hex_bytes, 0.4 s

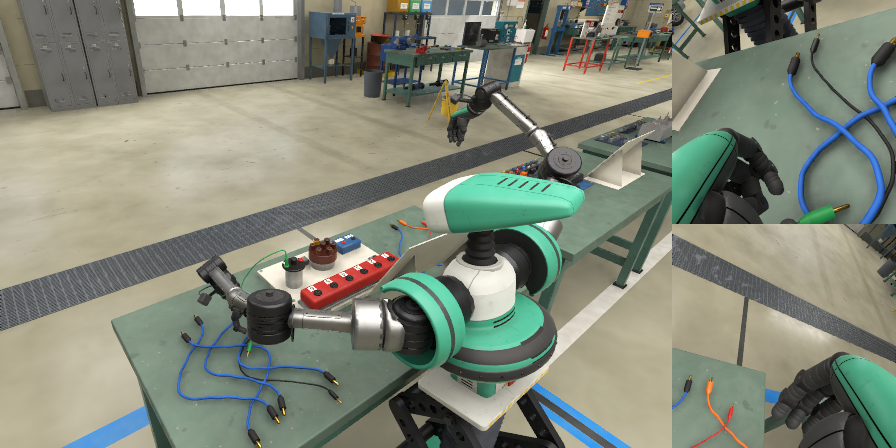R 445 456 1474, -1 100 1, -28 -1 96, 27, tips 15 26 124, 21 68 126, 4 68 125, -12 69 122, -28 71 109. L -209 865 905, 0 100 -6, -99 0 13, 11, tips 18 -28 107, 17 -65 108, 6 -43 74, -10 -40 66, -22 -39 59. Base. Camera 917, 2 48 88, 100 -4 0

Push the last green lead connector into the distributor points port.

800800800800800800B5F8008008008008008008008008008008008008008008007FD804823800800800D818058238018057DA800800800800800800800800800800800800800
